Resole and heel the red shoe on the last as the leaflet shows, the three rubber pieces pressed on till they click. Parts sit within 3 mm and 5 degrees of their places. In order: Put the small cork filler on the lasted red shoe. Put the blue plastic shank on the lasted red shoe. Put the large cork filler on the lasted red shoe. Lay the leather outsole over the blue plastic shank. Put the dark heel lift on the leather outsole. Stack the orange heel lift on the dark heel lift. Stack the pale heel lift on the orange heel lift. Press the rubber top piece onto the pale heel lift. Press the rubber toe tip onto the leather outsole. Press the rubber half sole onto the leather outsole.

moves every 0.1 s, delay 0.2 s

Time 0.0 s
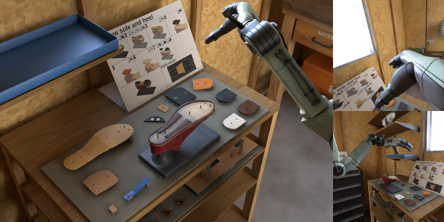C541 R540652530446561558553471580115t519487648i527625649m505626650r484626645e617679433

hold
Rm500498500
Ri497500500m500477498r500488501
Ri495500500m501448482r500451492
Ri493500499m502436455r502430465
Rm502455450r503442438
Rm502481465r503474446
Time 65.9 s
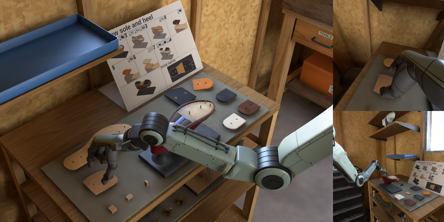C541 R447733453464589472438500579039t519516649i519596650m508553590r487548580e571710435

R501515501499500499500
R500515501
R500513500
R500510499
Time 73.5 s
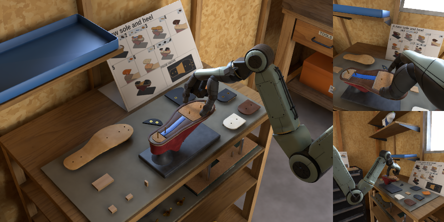C541 R522709502462588471438500579040t520515649i520596650m508552589r487549580e605722452

R499493499
R497485499t500498500i500502500
R489486499501500500500t500495500i500506500
R479491498501499500500t500492500i500509500
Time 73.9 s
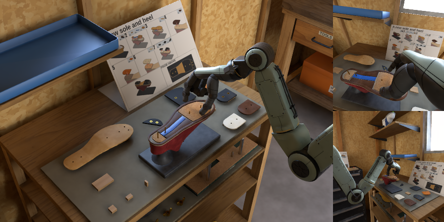C541 R521706501462588471439500579039t520516649i520596650m508552589r487549580e605722453

R466496495500498500500t500490500i500510500
R456498494500498500500t500489500i500510500
R450501494500498500500t500489500i500510500
R449504494501498500500
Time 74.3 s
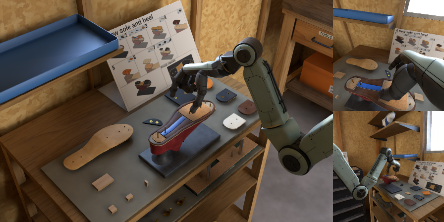C541 R510703500463588470437500578054t520506649i520607650m508552589r487549580e597719456

R448507494501497500500
R449511493501497500500
R450516494501498501500
R451520494501498501500
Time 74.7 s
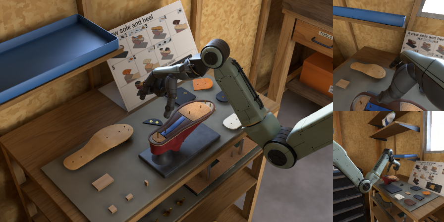C541 R487705497466589469433500575067t519497649i520615650m508552589r487549580e585713458

R454524494501498501500
R456527495501498501500
R456529495501498501500
R458528495501499501500
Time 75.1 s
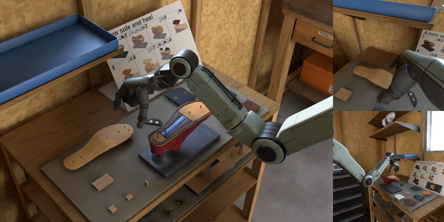C541 R466715495468589468430500572067t519497649i520615650m508552589r487549580e575708457

R465526495501499501500
R473523497501499501500
R483519499
R491514500
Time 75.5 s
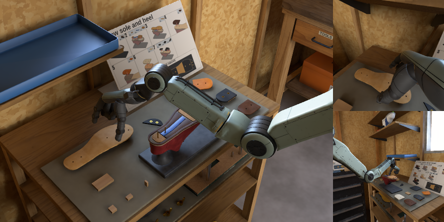C541 R449727493469589467428501569067t519497649i520615650m508552589r487549580e566702457

R497508500
hold
hold
hold
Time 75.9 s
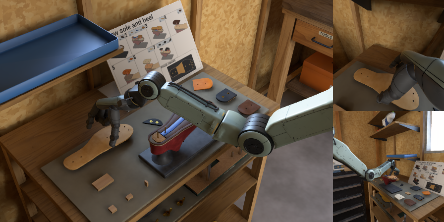C541 R445732492468589468428500569067t519497649i520615650m508552589r487549580e564700457

hold
R500506500
R501511500
R501514500499499500500
R500514501
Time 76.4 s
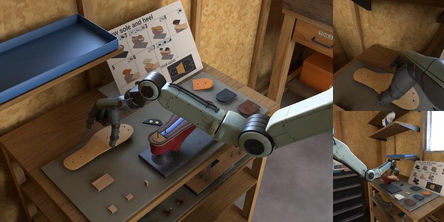C541 R445733493468589468428499569067t519497649i520615650m508552589r487549580e564700457

R500512501500500500500
R500509500
R500505500
hold
